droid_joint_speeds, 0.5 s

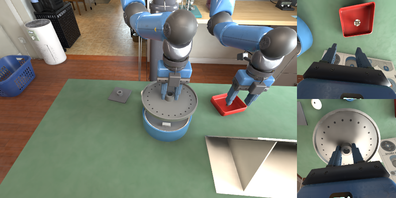R joints -26 30 79 0 -109 26, 553 15 159, 0 0 -100, 0 100 0, 33. L joints 7 17 92 0 -110 -8, 529 273 119, 0 -1 -100, 1 100 -1, 60. Torso joints 764. Base. Camera 915 -42 524, -68 -3 -73, -5 100 1

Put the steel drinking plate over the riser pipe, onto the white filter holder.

[0.00, -0.01, -0.07, 0.00, 0.08, 0.00, 1.00, 0.00, 0.00, 0.00, 0.00, 0.00, 0.00, 0.37, 0.000, 0.000, 0.000, 0.000]
